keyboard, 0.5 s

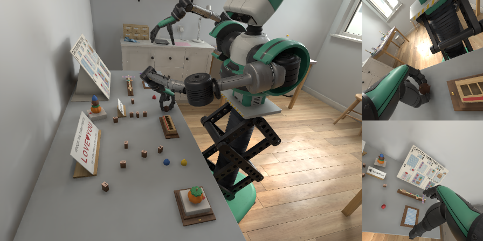R -76 244 1181, -1 100 0, -100 -1 -1, 96, tips 15 -12 123, 21 106 124, 4 106 125, -13 107 122, -28 104 102. L -23 529 943, 0 100 1, -82 1 -57, 28, tips 15 -24 125, 24 -66 126, 6 -68 125, -10 -41 66, -22 -39 59. Base. Camera 550, 6 54 84, 99 -10 0

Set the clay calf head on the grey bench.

L> r1 x17 thumb 2 -16 -4 index -1 4 -2 middle 1 3 -2 ring 0 0 -4 little 1 0 -4
